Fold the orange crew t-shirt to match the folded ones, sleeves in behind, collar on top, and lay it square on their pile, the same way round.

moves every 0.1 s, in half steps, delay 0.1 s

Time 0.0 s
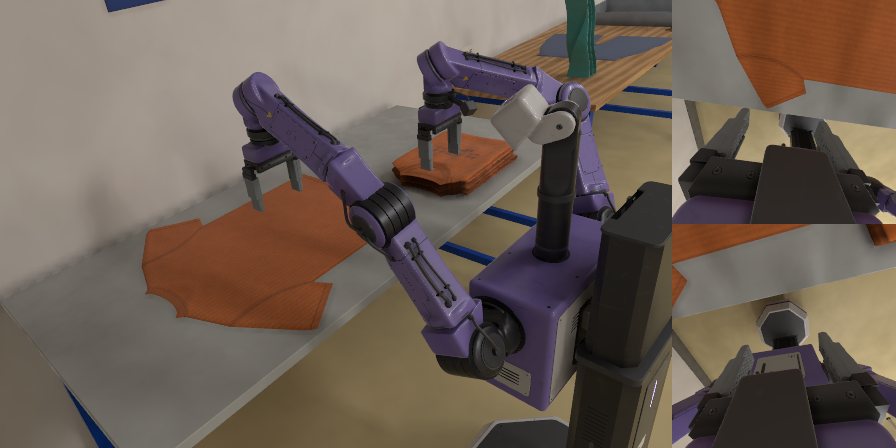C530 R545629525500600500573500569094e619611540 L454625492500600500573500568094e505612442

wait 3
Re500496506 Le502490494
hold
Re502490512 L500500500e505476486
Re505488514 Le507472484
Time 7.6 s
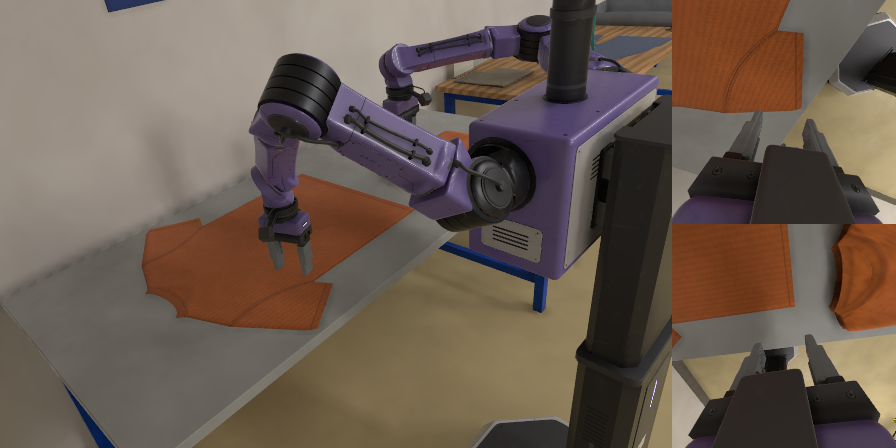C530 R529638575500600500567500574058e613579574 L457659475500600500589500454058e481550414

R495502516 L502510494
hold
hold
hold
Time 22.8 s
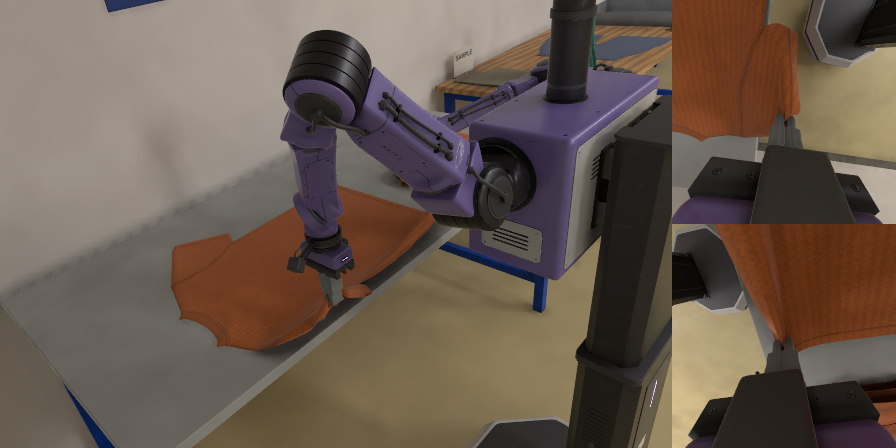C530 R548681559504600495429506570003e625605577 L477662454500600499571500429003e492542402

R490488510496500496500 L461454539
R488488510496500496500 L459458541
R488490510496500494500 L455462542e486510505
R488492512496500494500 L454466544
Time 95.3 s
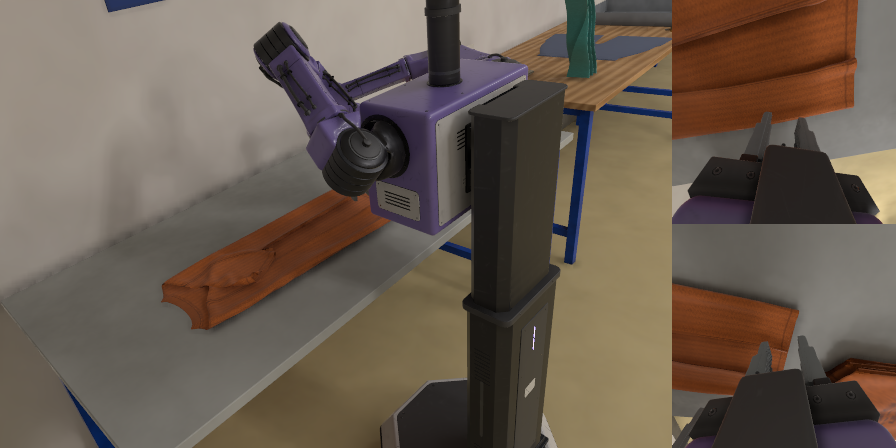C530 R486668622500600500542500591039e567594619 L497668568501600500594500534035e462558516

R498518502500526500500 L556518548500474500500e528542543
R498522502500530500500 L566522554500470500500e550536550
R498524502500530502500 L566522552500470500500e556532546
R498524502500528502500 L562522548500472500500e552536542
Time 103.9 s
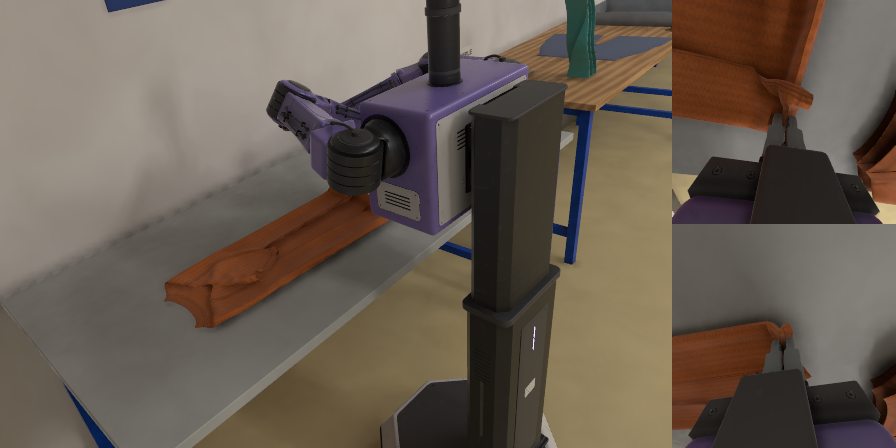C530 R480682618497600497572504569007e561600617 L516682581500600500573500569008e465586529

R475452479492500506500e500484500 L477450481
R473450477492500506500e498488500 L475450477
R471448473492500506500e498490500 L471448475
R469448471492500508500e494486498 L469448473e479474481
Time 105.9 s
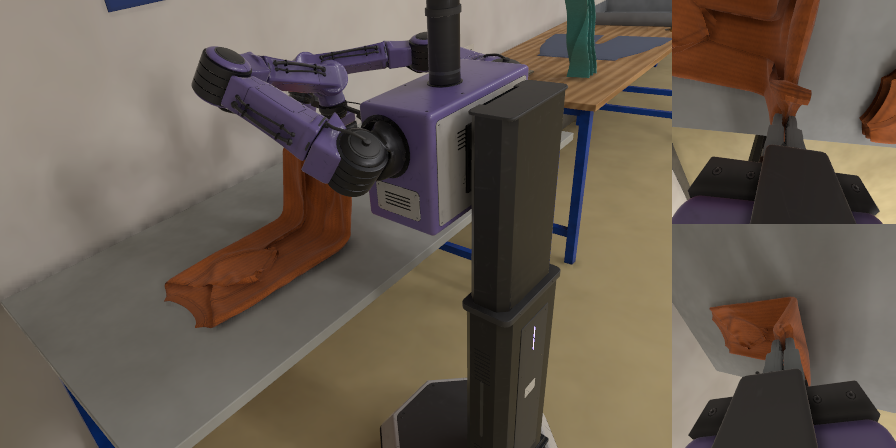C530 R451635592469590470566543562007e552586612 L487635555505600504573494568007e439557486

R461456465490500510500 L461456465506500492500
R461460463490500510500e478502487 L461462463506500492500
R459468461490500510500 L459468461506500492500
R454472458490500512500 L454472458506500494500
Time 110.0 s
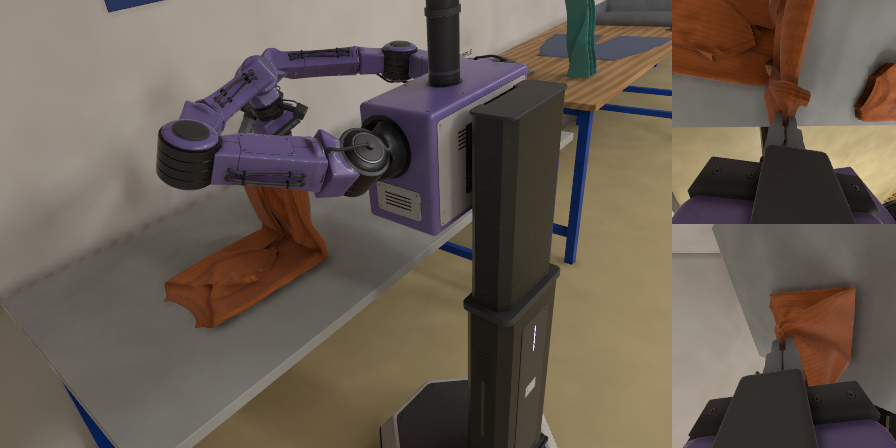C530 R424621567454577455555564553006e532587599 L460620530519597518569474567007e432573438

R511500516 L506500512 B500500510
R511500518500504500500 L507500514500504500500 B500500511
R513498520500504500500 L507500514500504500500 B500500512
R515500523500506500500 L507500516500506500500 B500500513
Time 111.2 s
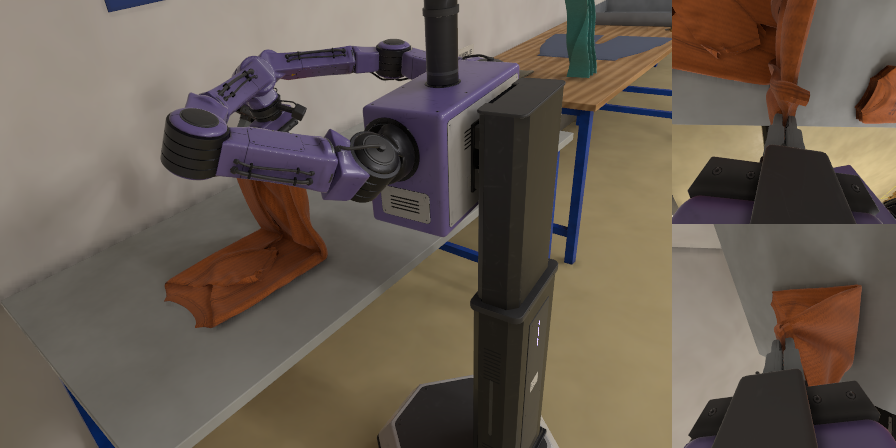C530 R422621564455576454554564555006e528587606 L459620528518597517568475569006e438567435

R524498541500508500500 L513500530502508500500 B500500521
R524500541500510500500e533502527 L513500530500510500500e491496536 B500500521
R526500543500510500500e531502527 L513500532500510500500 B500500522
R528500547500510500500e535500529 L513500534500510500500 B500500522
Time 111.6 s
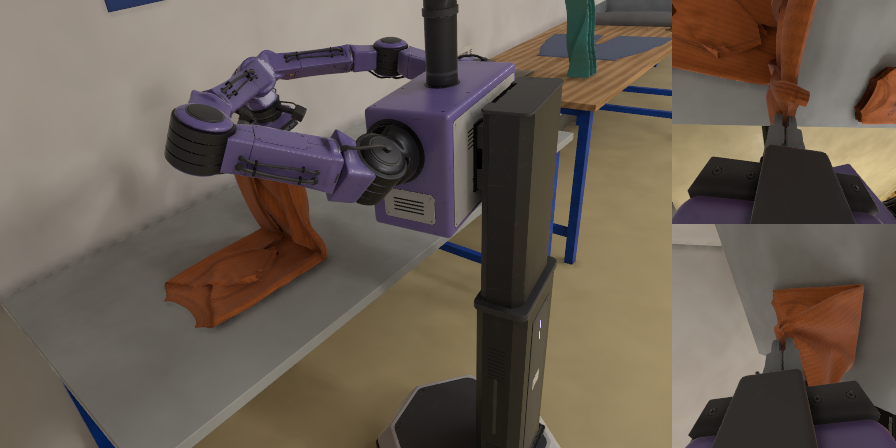C530 R421621563455576454553564555006e527586609 L459620527518597518567475570006e440566433

R528500549500510500500e535502529 L513498536500510500500 B500500523
R528498551500510500500 L513498536500512500500 B500500524
R528500551500510500500 L513498536500512500500 B500500524
R528498551500512500500 L515500537500512500500 B500500524
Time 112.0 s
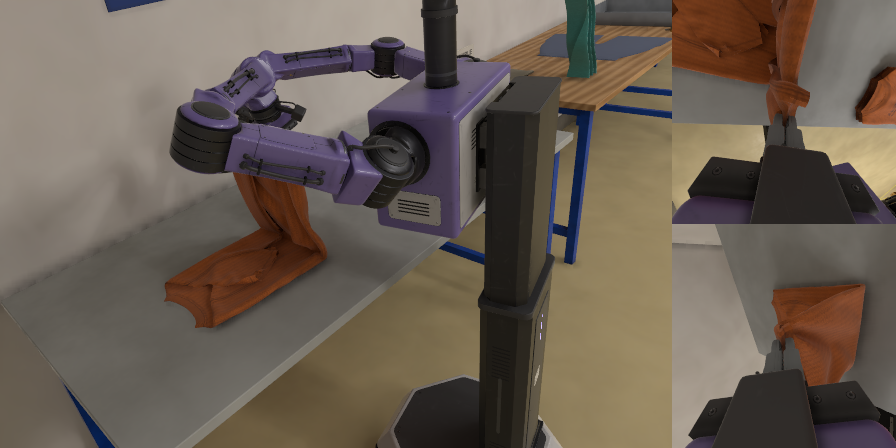C530 R421621562456576453552564556006e525586613 L459620526518597518567475570006e443565433

R530500553500512498500 L515500537502512500500 B500500525
R532500553500512498500 L515500539502512500500 B500500525
R532500555500512500500 L515500539502512500500 B500500525
R530500555500512500500e547504530 L515500539500512500500 B500500525
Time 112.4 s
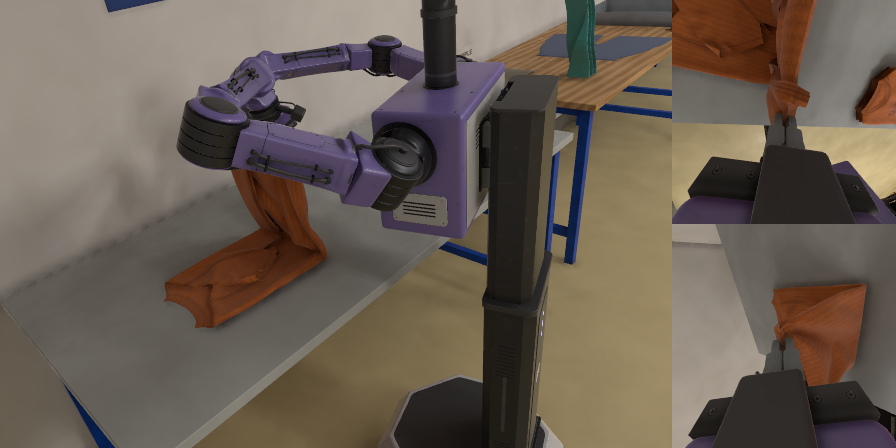C530 R421621561456577453553564556006e524585616 L458620526518597518567475570006e446563432

R530500557500512500500e549506530 L516500541500512500500 B500500526
R530500557500512500500e545508528 L516500541500512500500 B500500526
R532500557500512500500 L516500541500512500500 B500500526
R532498557500512500500 L515498539500512500500 B500500526
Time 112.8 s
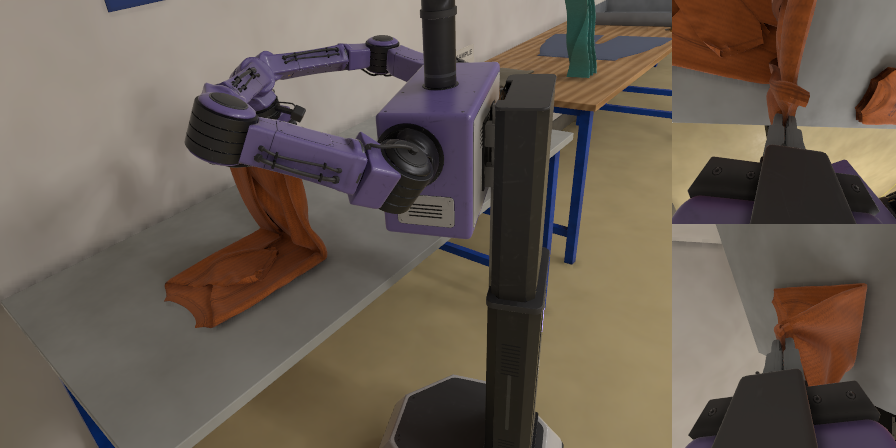C530 R421621561456577453552564556006e523586618 L458620526518597518566475570006e449563432

R532498557500512500500 L518500541500512500500e494502544 B500500526
R532498557500512500500 L518500541502512500500e492506542 B500500526
R532500557500512498500 L516500541502512500500e494506544 B500500526
R532500559500512498500 L516500541502514500500e496502544 B500500526
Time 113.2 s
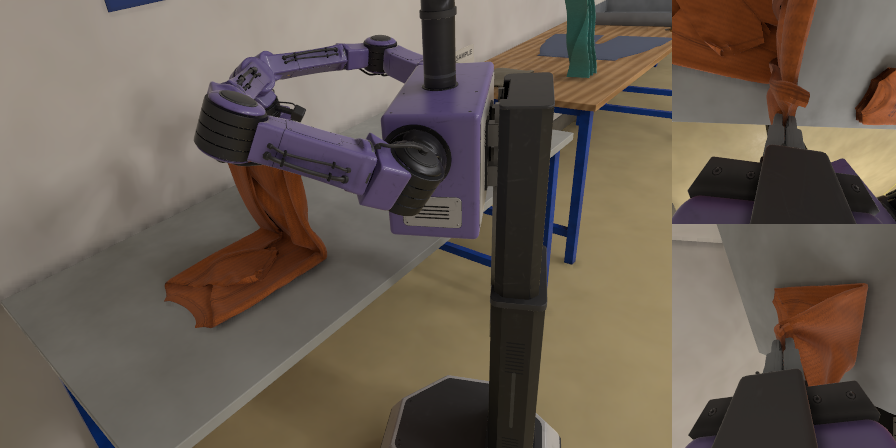C530 R421620561456576453552565556006e521586621 L458620525518597518566475571006e454563432

R532500559500514500500 L516500541500512500500e496502544 B500500525
R532500559500514500500 L518500541500512500500 B500500525
R532500559500514500500 L518498541500512500500 B500500525
R532500557500512500500 L516498541500512500500 B500500525
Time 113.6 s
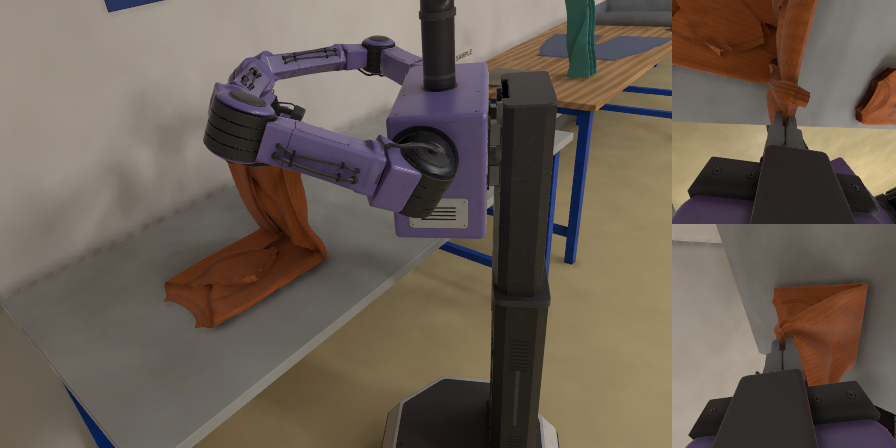C530 R421621561456576453552564556006e520587623 L458620525518597518566475571006e456563432

R530500555500512500500 L515500539502512500500 B500500524
R530500555500512500500 L513500540502512500500 B500500523
R530500555500512500500 L515500539502512500500 B500500523
R530500553500510498500 L515500539500512500500 B500500523
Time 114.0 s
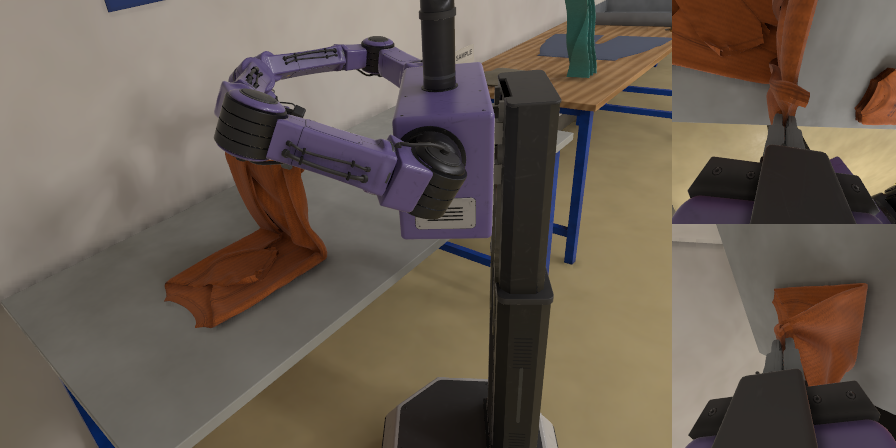C530 R421621561456576453552565555006e520587624 L458620526518597518566474571006e460563433

R530500551500510498500 L515500537500512502500e495508540 B500500522
R528500551500510500500 L513500536500512502500 B500500521
R528500551500512500500 L513500536500512500500 B500500520
R526500549500510500500 L513498536500510500500 B500500520
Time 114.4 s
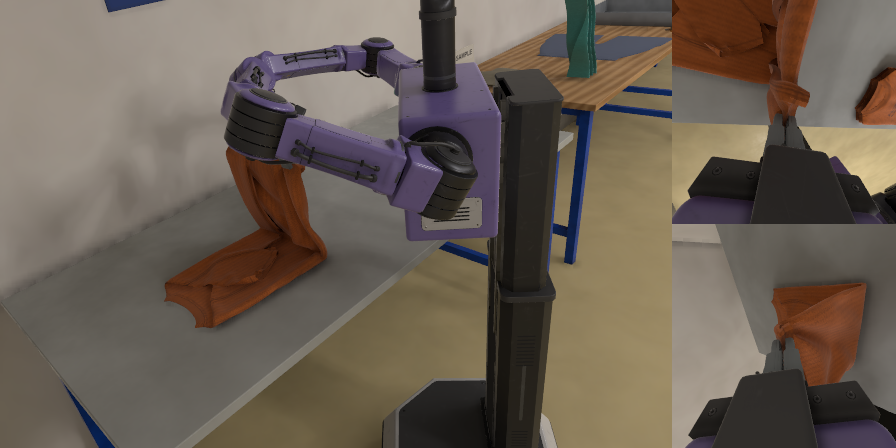C530 R421621562456576453552565555006e520589625 L459620526518597518567475570006e464564434

R526498547500510500500 L513500534500510500500 B500500520
R526500545500510500500 L511500532502510500500 B500500519
R524500543500510500500 L513500532502510500500 B500500517
R524500541500510500500 L513500532500510500500 B500500516
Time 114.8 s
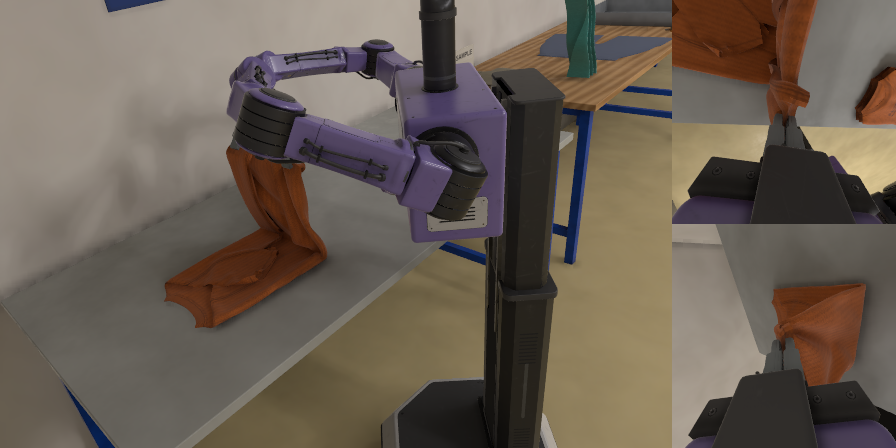C530 R421621562455576453553565555006e520591626 L459620526518597518567474570006e467564435

R524498541500508500500 L513498530500508500500 B500500516
R523500539500508500500 L511498528500508500500 B500500515
R521500535500508498500 L511498526500508500500 B500500514
R519500533500508498500 L509500524500508500500e499510524 B500500513
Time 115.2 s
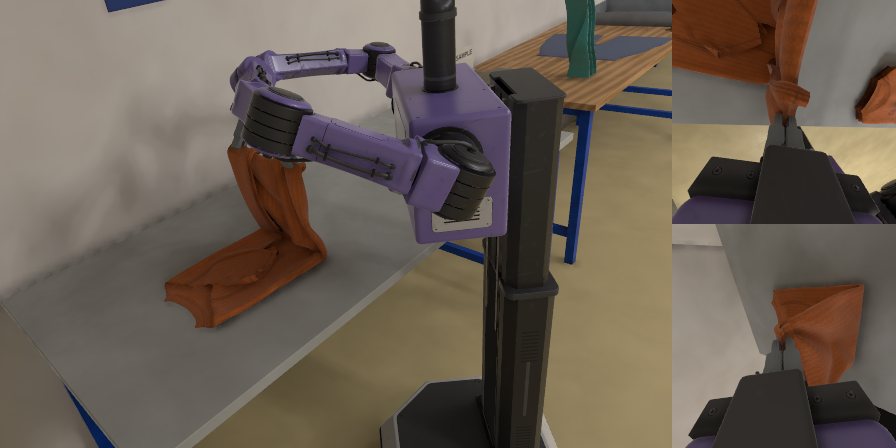C530 R422621563455576453553565555006e521592626 L459620527518597518567474570006e470564436

R517500531500508500500 L509500524500508500500 B500500513
R517500529500506500500 L507500522502506500500 B500500511
R515500527502506500500 L509500520502506500500 B500500510
R515498527500506500500 L509500518500506502500 B500500509
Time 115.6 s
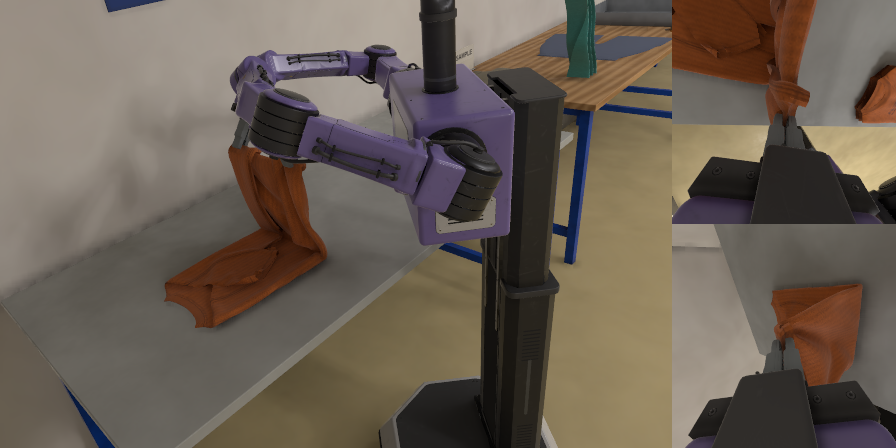C530 R422621564455576454554565554006e521594626 L459620528519597518568474569006e472566437

R513498524 L507500516 B500500508
R513500522500504500500 L507500516500504500500 B500500507
R511500518500504500500 L507500514500504500500 B500500506
R511500518 L504500512500504500500 B500500505
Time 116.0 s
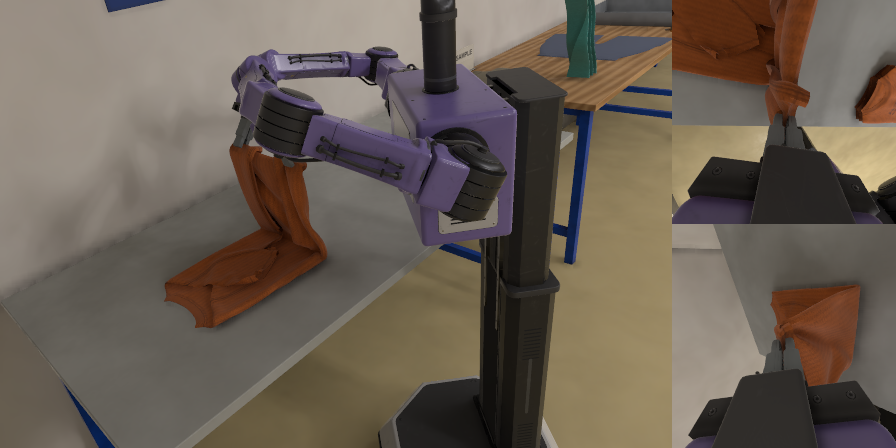C530 R423621565455576454554565554006e522595626 L459620528518597517568475569006e473566438

R509500514500504500500 L504500510500504500500 B500500503
R508500512 L504500508 B500500502
R506500510 L504500508
R511500514500504500500 L506498510500504500500
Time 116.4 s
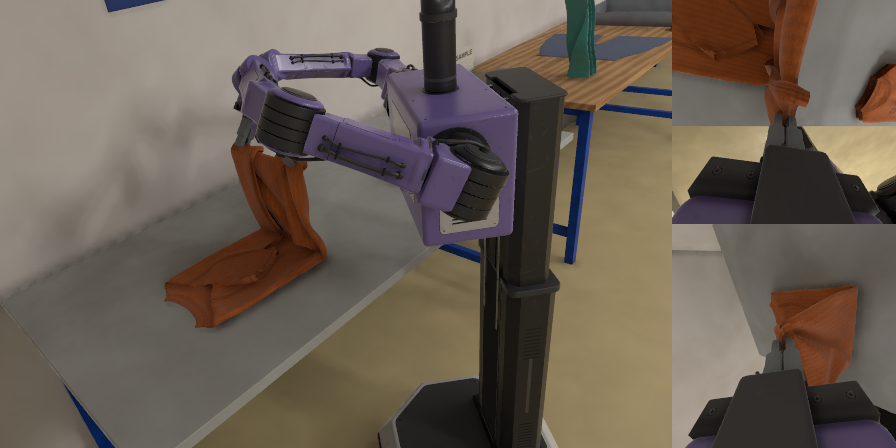C530 R424621566454576455555564554006e523596626 L460620529519597517569475568006e474566440

R512498514 L508498510 B502500500
R514498511 L512498508 B504500500
R514500505 L514500505 B506500500
R516500501 L516500501 B508500500
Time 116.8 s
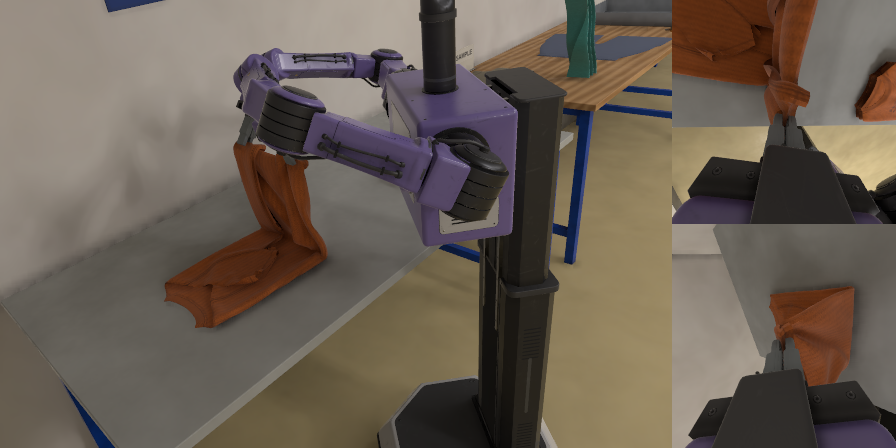C530 R425620568453576455555565553006e525597626 L460620531519597517570475567006e473566441

R522500499 L520500501 B509500500
R526500501 L526500501e498502492 B511500500
R530500503 L532500501e498500492 B512500500
R534500503 L534500503e500498494 B514500500
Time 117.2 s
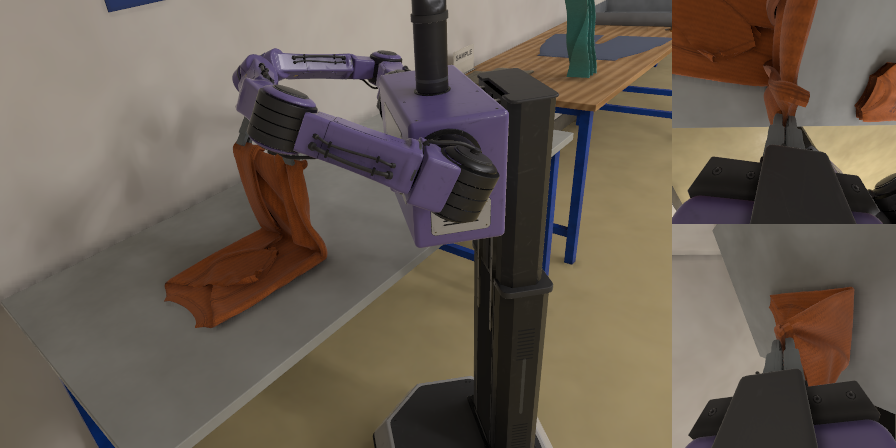C530 R424621568454576455555564553006e524598626 L460620531519597517570475567006e470565440

R534500501e536506501 L534500501 B515500500
R538500501e538504499 L538500503 B516500500
R540500503 L540498503 B516500500
R542498502 L542500502 B516500500
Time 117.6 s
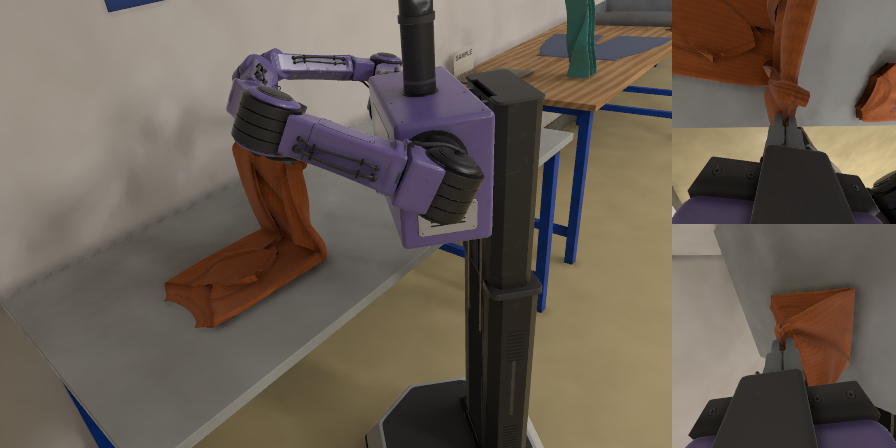C530 R424621568453576455555565553006e524600625 L460620531519597517570475567006e463564439

R542498502 L542500502 B517500500
R542500502 L542500502 B517500500
R540500501 L540498501 B516500500
R538500501 L538498501 B515500500
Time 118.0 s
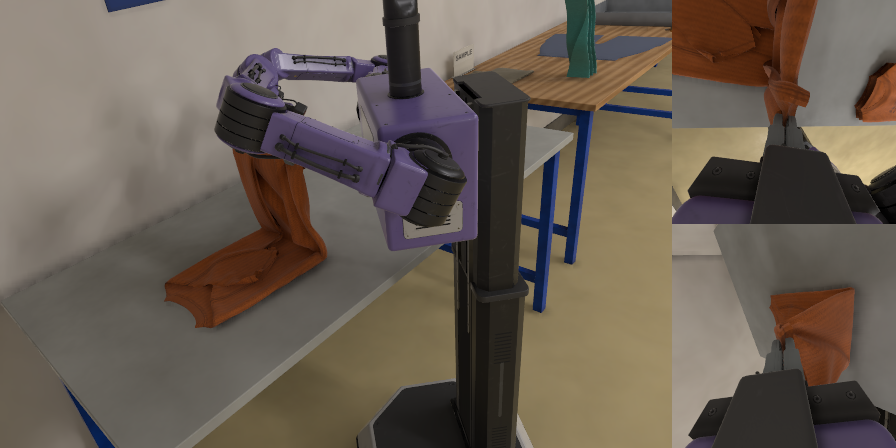C530 R424620568453576455555565553006e524601624 L460620531519597517570475567006e458562438

R538498503 L538498501 B514500500
R536500503 L536500501 B513500500
R532500501 L532500503e502498500 B512500500
R528500501 L528500501 B511500500
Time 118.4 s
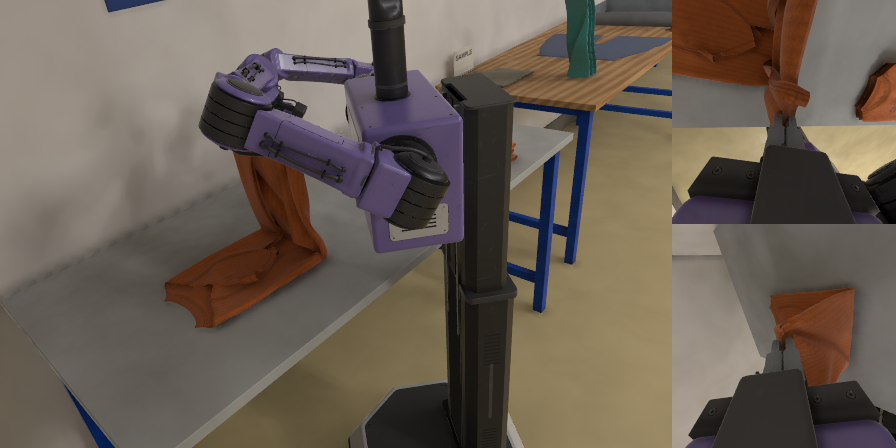C530 R424621568453576455555565553006e525604622 L460620531519597517570475567006e452559438

R522500501 L524500501 B509500500
R518500501 L520500501 B507500500
R516500499 L516500501 B506500500
R512498500 L512498502
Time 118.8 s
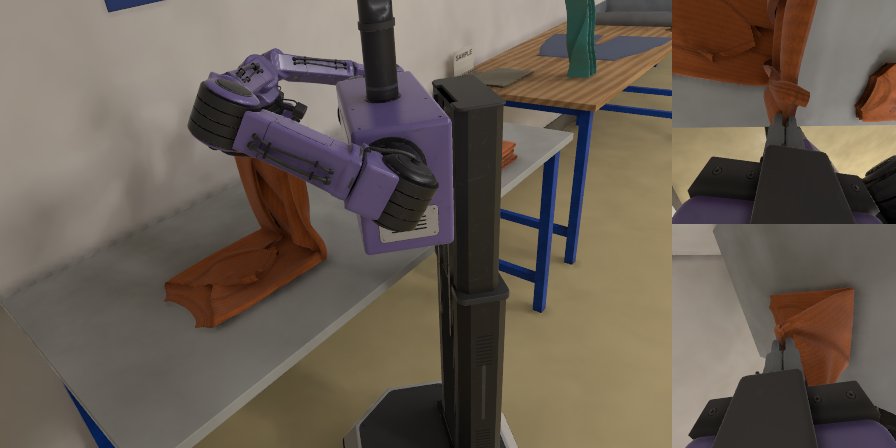C530 R424621568454576455555564553006e525605621 L460620531519597517570475567006e449559438

hold
hold
hold
R502500500
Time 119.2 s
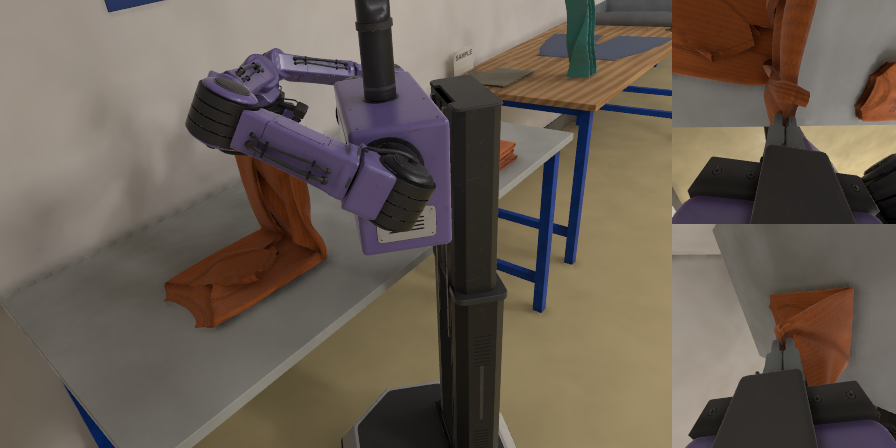C530 R425621568454576455555564553006e525605620 L461620531519597517570475567006e449559438

hold
hold
hold
R488504488504500496500 L488504488
R473510475508500492500 L473510475502500500500
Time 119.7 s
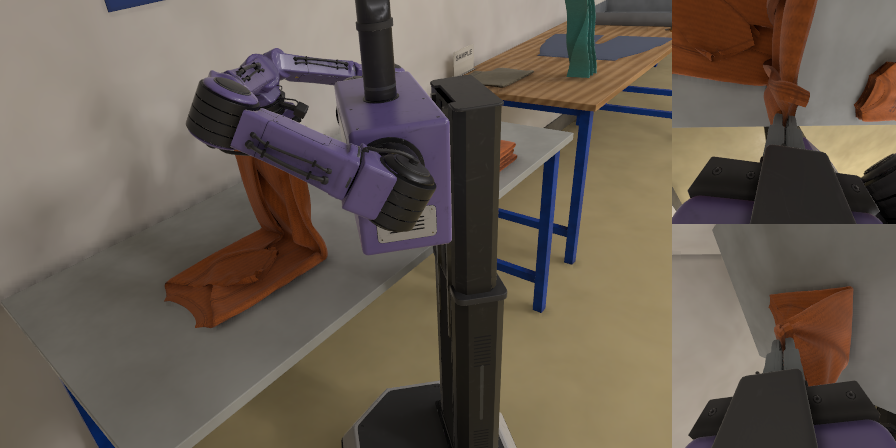C530 R425621568454577456556564553006e525605621 L460620531519597517570475567006e449559438

R457516460512500488500 L457518460502500498500
R444520448515500485500 L446522448504500498500
R438524442517502483500 L438526440e482530439
R438526440519502481500 L436528438504500498500
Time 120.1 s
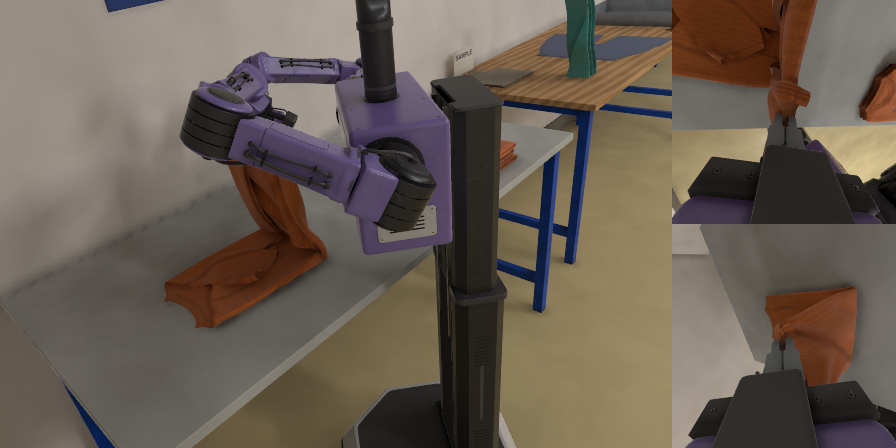C530 R416624561461584462561555558006e507598624 L452624523519596519570473566006e447562430

R442528442519502481500 L440530442
R444528446519500481500 L442532446502500498500
R450530452517500483500 L450532452502500498500
R456532458517500483500 L456534458502500498500
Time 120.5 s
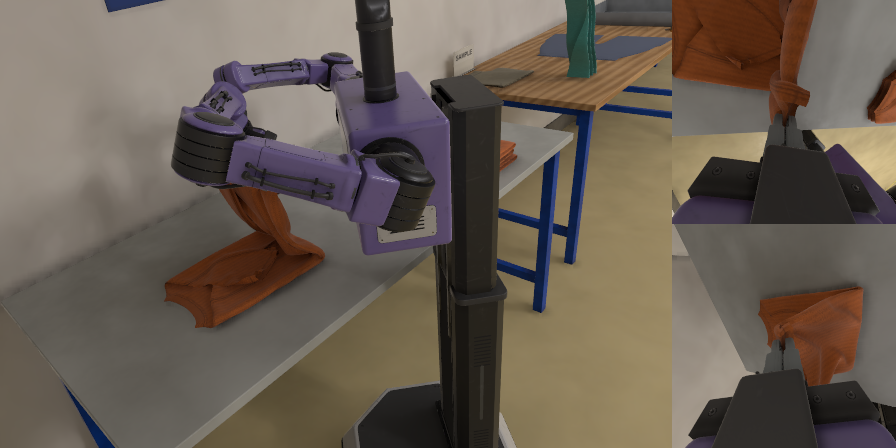C530 R407629551471591472566541563006e485593622 L442629514521596520569471566006e445567421

R463536463515500485500 L463536463502500498500e491536466
R465538467515500485500 L465540467502500498500
R467540469515500485500 L467542467502500498500
R467544471515500485500 L467544469502500498500
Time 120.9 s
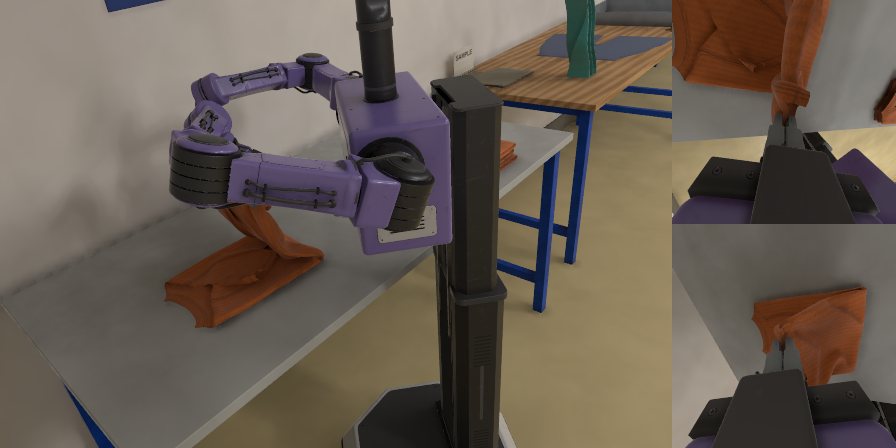C530 R401635546479596480569529566006e470591616 L436635508522595521569469566006e443573415

R469546471515500485500 L469544471502500498500
R471546471515500485500 L469546471502500498500
R471546471513500486490 L471546471502500498500
R471546471513500486500e438504450 L471546471504500496500
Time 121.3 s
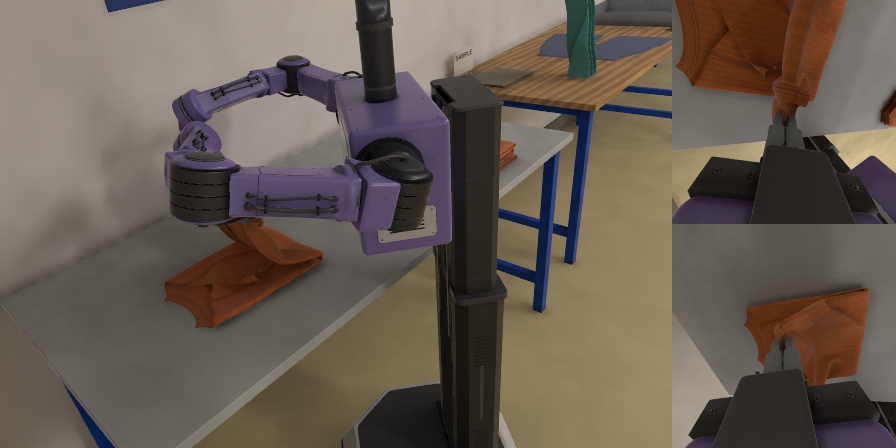C530 R395643541488599489572516568005e458590609 L431643503524595523568467565006e443578412

R471544473514500488500e440506446 L471546471
R471544471514500488500e442510444 L471546471504500498500
R471544471513500486500 L471544471504500498500
R471544471513500486500 L471546471e497540484
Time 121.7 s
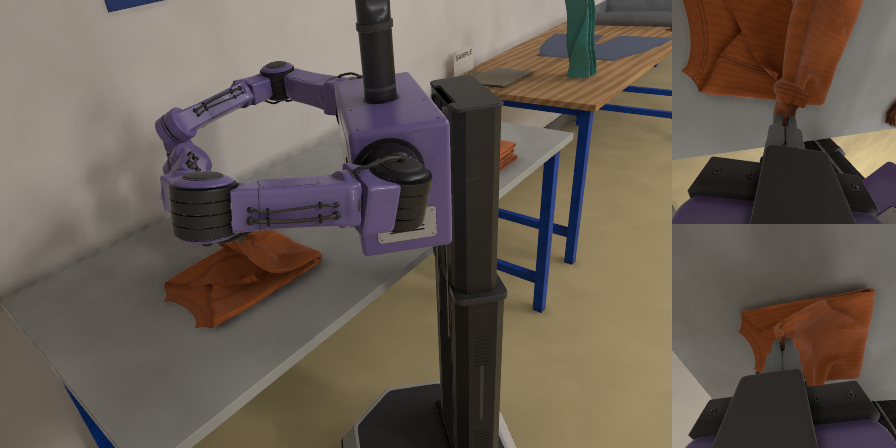C530 R390651536497600496572505569005e449591600 L426651499525594525568465564006e442584408

R471546473515500485500 L471546473502500496500
R471546473516500487500 L471548473502500496500
R473546475514500488500 L471546473504500496500
R473546475512500488500 L473546475
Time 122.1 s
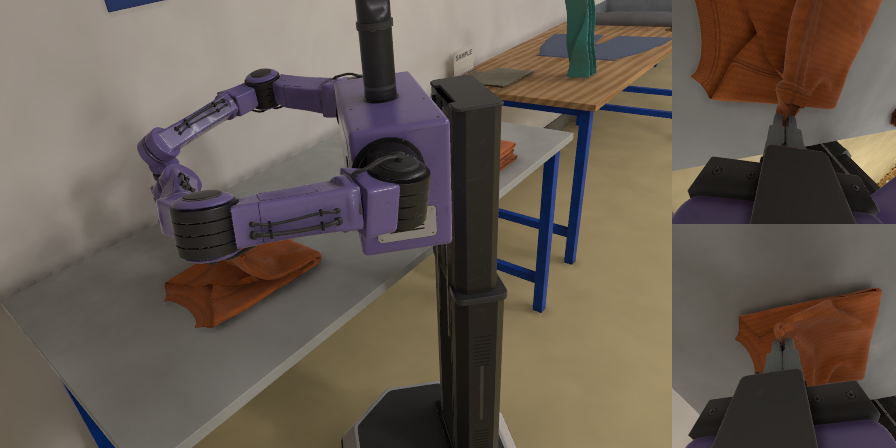C530 R385659531505600505572493569005e440592589 L421659494528593526567462564006e442590406

R475546477512500488500 L475546477504500498500
R477546477512500490500e468524433 L477546479504500498500
R479548479514500489500e471528429 L479548479504500496500
R479550481514500489500e475532429 L479550479504500496500e500540498
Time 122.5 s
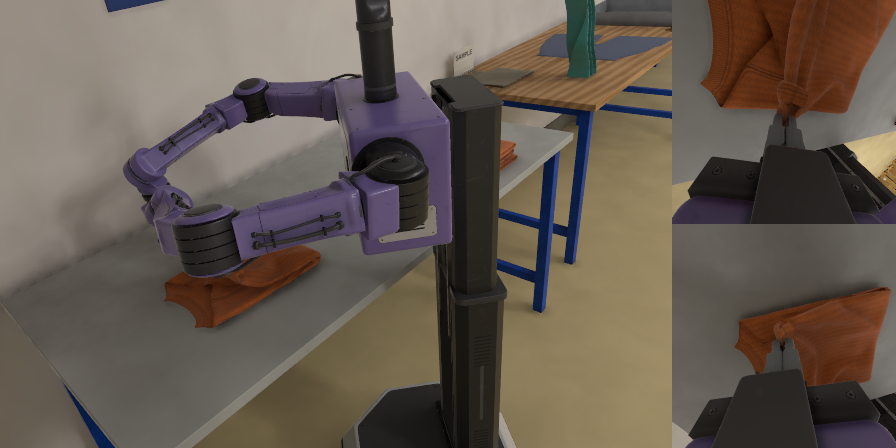C530 R381667528513598512571483568005e435596577 L417667490529591528566459563006e442595405

R479552481514500488500e477534423 L479552481504500496500e502544500
R481554483512500488500 L479554481506500496500
R481552483512500490500 L481552483506500496500
R483550485512500490500 L483550485504500496500
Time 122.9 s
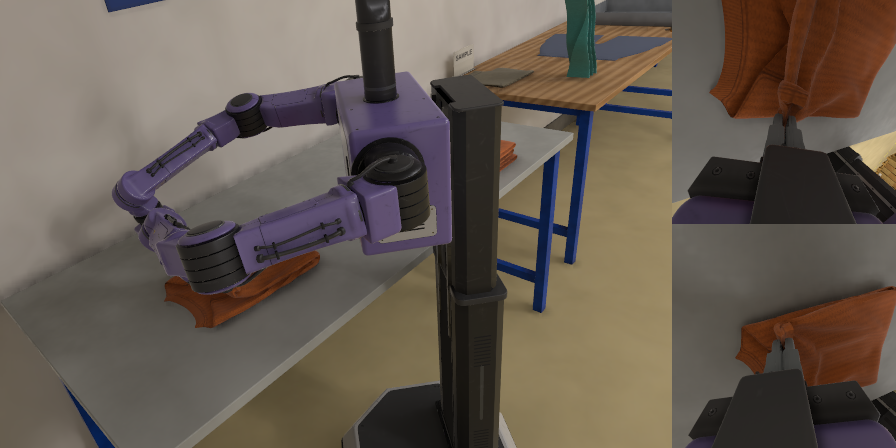C530 R378674525520596518570474566005e432600567 L414674487532590530565456562006e442601405

R486542487510500492500 L488542486504500496500
R490534490508500494500 L490534490
R494520494 L494522492
hold
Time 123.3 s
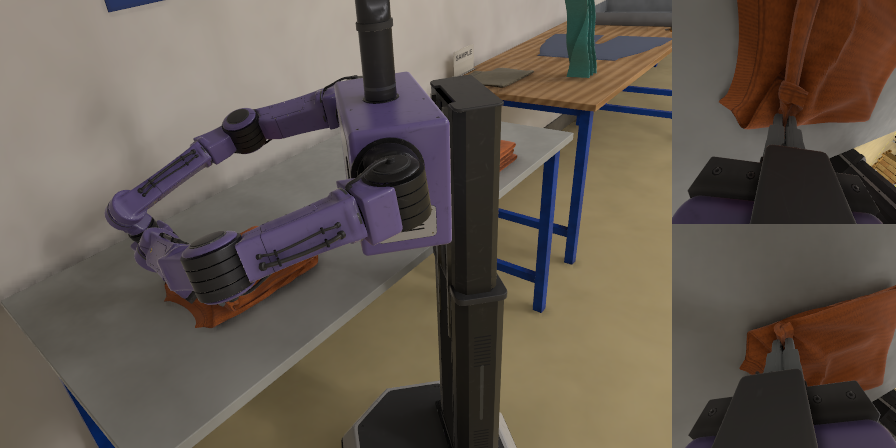C530 R376681523525594523568467565005e431606554 L412681485534588532564453561006e443605406

L500502500
hold
hold
hold
hold
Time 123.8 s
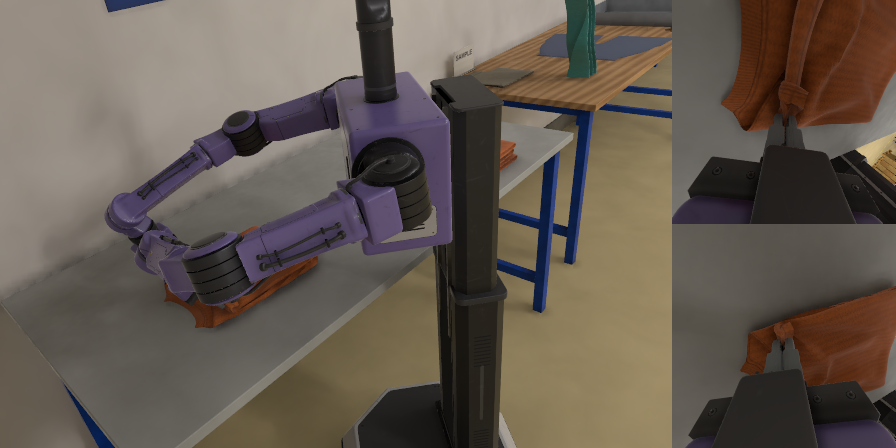C530 R376682523524594523569466565005e431607552 L411682485534589532564453561006e443606406

R500500500500500498510
R500500498500500498504 L500500498500500500503
R498502496500500500507 L498500496500500500509
R496502494 L494500494
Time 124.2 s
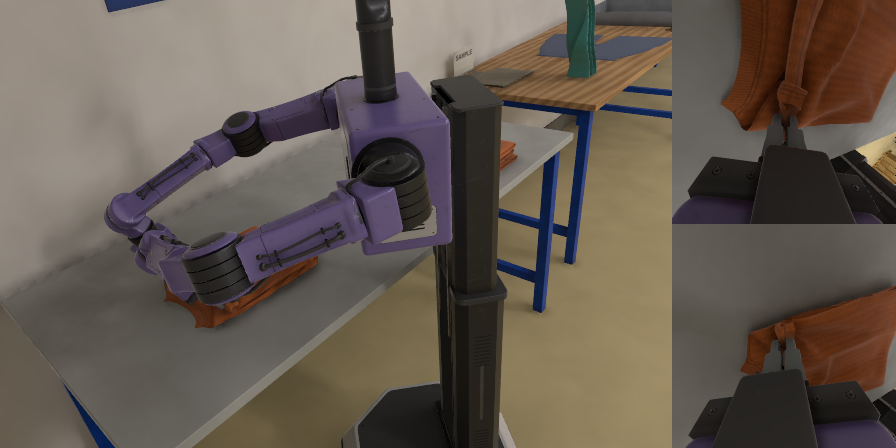C530 R376682523525594523568466565015e431607551 L411682485534589532564453561015e443606406

R494502494500500500504 L494500494500500500505
R494502492 L492500494
R492502490500500500503 L492502492
R486502487498500504500 L486502487498500502500
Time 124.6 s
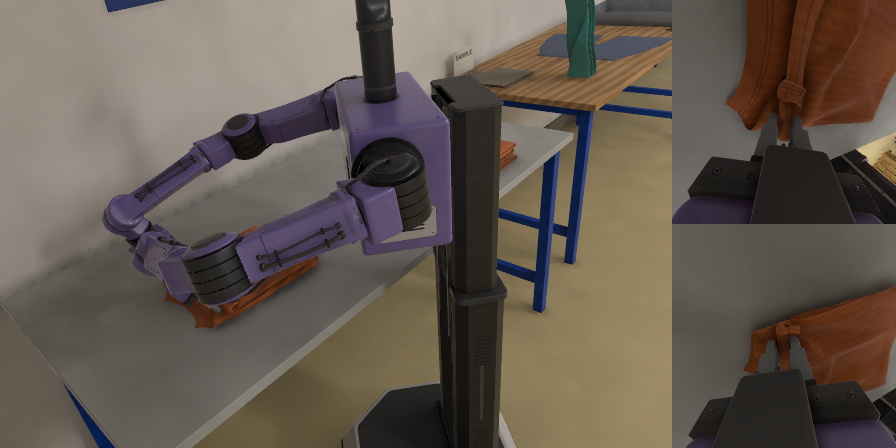C530 R374683521525594523568466565022e431608548 L410682484534589532564453561020e443606406

R481502483494498506500 L481502481496500504504
R475504477490500510500 L475502477494500506500
R473504473486500512500 L473502473492500508500
R469502471485500517500 L469502471490500510500e502494496
